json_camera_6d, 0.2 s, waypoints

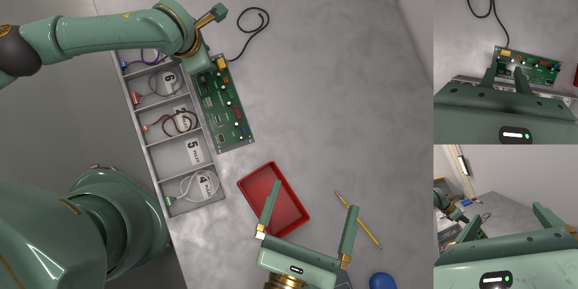R 150 87 544, 34 -91 25, 94 31 -16, 110. L -21 -196 796, 31 2 95, 33 94 -13, 37. Camera 870, 1 -11 -99
{"right": {"position": [0.150, 0.087, 0.544], "rotation": [-0.070, -0.287, -0.956, 0.939, 0.305, -0.160], "gripper": 0.110}, "left": {"position": [-0.021, -0.196, 0.796], "rotation": [0.892, -0.352, -0.284, 0.329, 0.936, -0.126], "gripper": 0.037}}

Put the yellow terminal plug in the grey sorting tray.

{"right": {"position": [0.150, 0.087, 0.545], "rotation": [-0.070, -0.285, -0.956, 0.939, 0.304, -0.160], "gripper": 0.110}, "left": {"position": [0.004, -0.204, 0.816], "rotation": [0.880, -0.350, -0.322, 0.329, 0.937, -0.118], "gripper": 0.037}}
